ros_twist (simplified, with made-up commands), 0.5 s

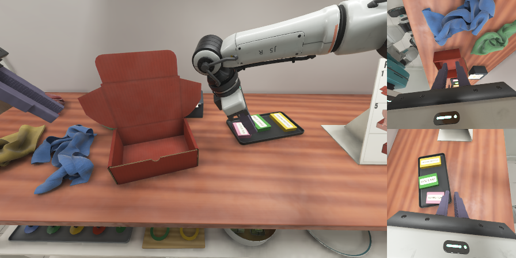R 465 -297 86, -6 -57 -82, -94 30 -15, 16. L 534 203 191, 0 -54 -84, 100 -1 0, 26. Base. Camera 152 -23 394, 74 -21 -64, -28 -96 0

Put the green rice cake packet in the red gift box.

right_twist: {linear: {x: 0.083, y: -0.091, z: 0.004}, angular: {x: 0.65, y: -0.66, z: -0.93}}
right_gripper: {position: 0.062}
left_twist: {linear: {x: 0.000, y: 0.000, z: 0.000}, angular: {x: 0.00, y: 0.00, z: 0.00}}
left_gripper: {position: 0.026}
cmd_vel: {linear: {x: 0.000, y: 0.000}, angular: {z: 0.000}}
